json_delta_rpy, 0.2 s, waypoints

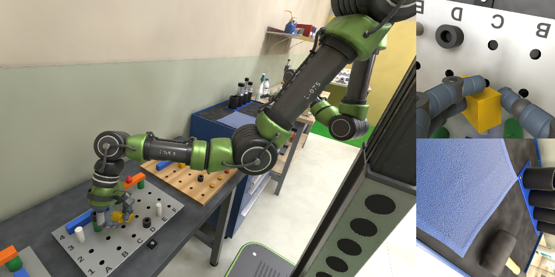R 382 -396 1094, 65 -37 -67, 58 -34 74, 126, tips 0 -75 146, 12 74 147, -12 74 147. L 474 507 931, -5 -21 -98, -10 97 -21, 18, tips 0 19 146, 12 -9 144, -12 -24 146. Base. Camera 80 728 1439, 45 -76 -47, -82 -56 11

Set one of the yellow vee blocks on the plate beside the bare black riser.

{"right": {"position": {"x": 0.3, "y": 0.7, "z": 0.3}, "rotation": {"roll": -0.1, "pitch": 0.0, "yaw": 0.0}, "thumb": {"thumb_x": 0.0, "thumb_y": 0.1, "thumb_z": 0.0}, "index": {"index_x": 0.0, "index_y": -0.1, "index_z": 0.0}, "middle": {"middle_x": 0.0, "middle_y": -0.1, "middle_z": 0.0}}, "left": {"position": {"x": -7.0, "y": 6.1, "z": -11.9}, "rotation": {"roll": -9.1, "pitch": -1.6, "yaw": 5.4}, "grip": 0.03, "thumb": {"thumb_x": 0.0, "thumb_y": -8.6, "thumb_z": -3.1}, "index": {"index_x": 0.0, "index_y": 0.4, "index_z": -0.1}, "middle": {"middle_x": 0.0, "middle_y": 15.5, "middle_z": -3.1}}, "base": {"forward": 0.2, "left": -0.1, "turn_left": 0.0}}
